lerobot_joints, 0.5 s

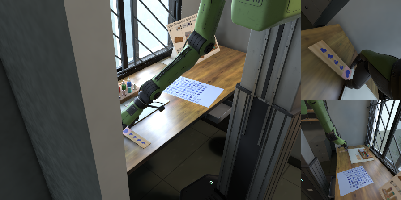R joints -13 18 71 -16 -10, 371 -348 773, 11 -39 -92, 97 22 2, 26, tips 14 19 124, 15 76 125, 6 43 71, -10 41 61. Torso joints 905. Base. Camera 777 476 1552, -45 -69 -57, -83 56 -2
{"j1.pos": -13.0, "j2.pos": 17.7, "j3.pos": 71.0, "j4.pos": -16.3, "j5.pos": -10.3, "grip.pos": 27, "thumb_x.pos": 14.3, "thumb_y.pos": 18.6, "thumb_z.pos": 124.0, "index_x.pos": 14.9, "index_y.pos": 76.0, "index_z.pos": 125.3, "middle_x.pos": 6.2, "middle_y.pos": 43.4, "middle_z.pos": 71.1, "ring_x.pos": -9.9, "ring_y.pos": 40.9, "ring_z.pos": 61.4, "t1.pos": 905.1, "forward.pos": 0.0, "left.pos": 0.0, "turn_left.pos": 0.0}

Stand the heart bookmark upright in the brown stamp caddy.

{"j1.pos": -13.1, "j2.pos": 17.7, "j3.pos": 71.1, "j4.pos": -16.2, "j5.pos": -10.2, "grip.pos": 38, "thumb_x.pos": 15.3, "thumb_y.pos": 11.6, "thumb_z.pos": 123.9, "index_x.pos": 15.0, "index_y.pos": 82.2, "index_z.pos": 125.1, "middle_x.pos": 5.8, "middle_y.pos": 43.8, "middle_z.pos": 74.0, "ring_x.pos": -9.9, "ring_y.pos": 39.9, "ring_z.pos": 65.4, "t1.pos": 905.1, "forward.pos": 0.0, "left.pos": 0.0, "turn_left.pos": 0.0}
